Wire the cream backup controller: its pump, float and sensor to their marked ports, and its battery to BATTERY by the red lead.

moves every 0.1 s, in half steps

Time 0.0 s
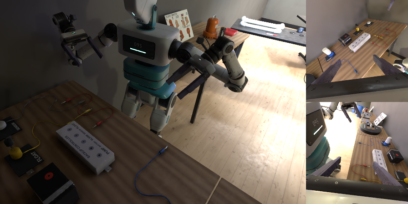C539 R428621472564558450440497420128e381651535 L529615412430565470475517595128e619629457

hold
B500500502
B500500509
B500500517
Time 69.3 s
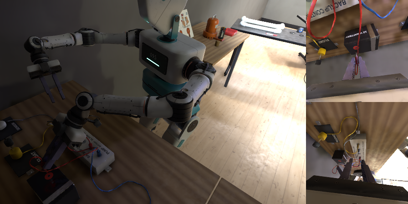C539 R404642414545571446578499563032e413606514 L419653340448571453568501426015e528598365

L499508502
hold
hold
hold
hold
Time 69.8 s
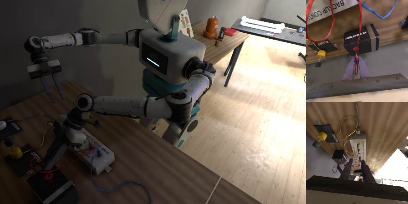C539 R404642414545571446578499563032e413606514 L418654340448571453567499426015e528598365

L504474512
L507446526
L511428541
L513424549
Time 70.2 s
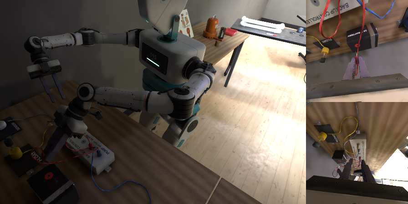C539 R404642414545571446578499563032e413606514 L420644345448571453567499426015e529593365

L512428554e505452511
L511436555
L509450552
L508462542
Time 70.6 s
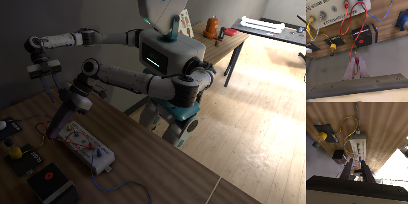C539 R404642414545571446578499563032e413606514 L422629357448571453567499426015e529584368

L504480522
L500494507
hold
hold
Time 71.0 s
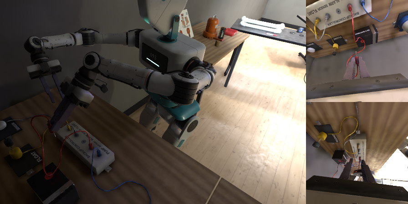C539 R404642414545571446578499563032e413606514 L423627360448571453567499426015e529583368

hold
hold
L500500500
hold
L498498503
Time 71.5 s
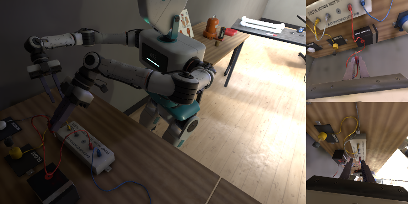C539 R404642414545571446578499563032e413606514 L423627360448571453567499426015e529583368

L483490518
L465482534500502500500
L448478549
L438482557499504502500
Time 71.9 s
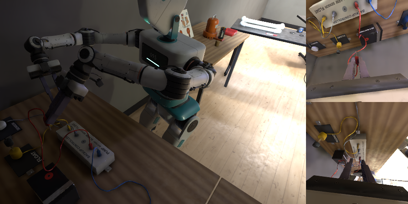C539 R404642414545571446578499563032e413606514 L416623367448572453566499425015e522581374

L433500557499504502500
L433524547499504502500
L454556515499504502500
L482580481501504503500
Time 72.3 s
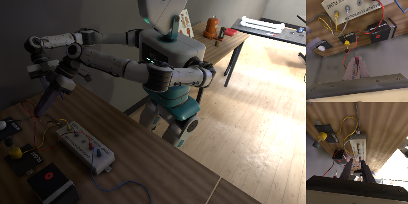C539 R404642414545571446578499563032e413606514 L403629376447571454564499423015e510584383

L505582453502506501500
L518572437
L530554426500504500500
L537536419500504500500
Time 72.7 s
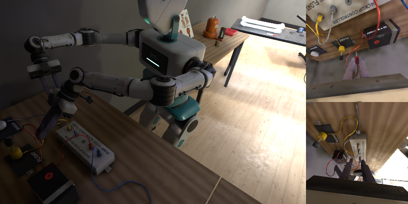C539 R404642414545571446578499563032e413606514 L406644363445571456562499421015e516592374

L542524420500504500500
L541516424500504500500
L537516433
L531518446
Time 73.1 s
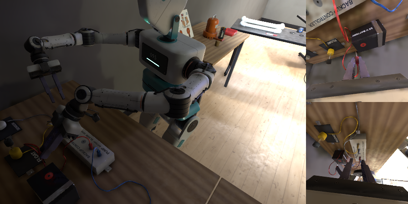C539 R404642414545571446578499563032e413606514 L415649346444571458559500420015e527596366

L522520460500502500500
L514522471
L508516484
L503506495
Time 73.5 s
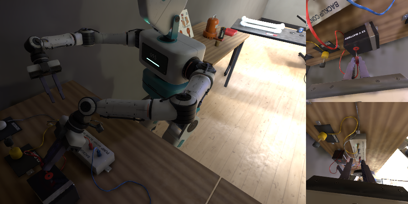C539 R404642414545571446578499563032e413606514 L418653339443571459559500419015e531598363

hold
L500500500
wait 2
L502508501
L503514499
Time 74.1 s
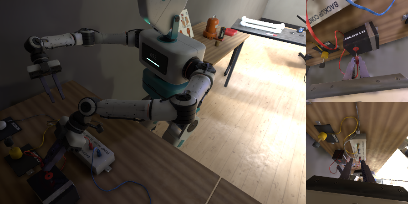C539 R404642414545571446578499563032e413606514 L418654339443571459559500419015e531599363

L501516498
L500514500
L500514500
L500516500
